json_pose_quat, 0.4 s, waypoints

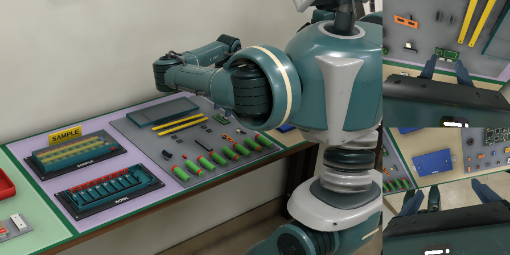R 312 -314 241, 0 0 -100, 0 -100 0, 110. L 454 -54 40, 0 0 -100, 100 -1 0, 43. Base. Camera -739 1025 934, 67 -54 -52, -60 -80 5
{"right": {"position": [0.312, -0.314, 0.241], "rotation": [0.000, -1.000, 0.000, 0.000], "gripper": 0.110}, "left": {"position": [0.454, -0.054, 0.040], "rotation": [0.000, 0.711, 0.704, -0.002], "gripper": 0.043}, "base": [0.000, 0.000, 0.000]}

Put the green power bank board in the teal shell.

{"left": {"position": [0.455, -0.054, 0.017], "rotation": [0.001, 0.711, 0.703, -0.002], "gripper": 0.041}}
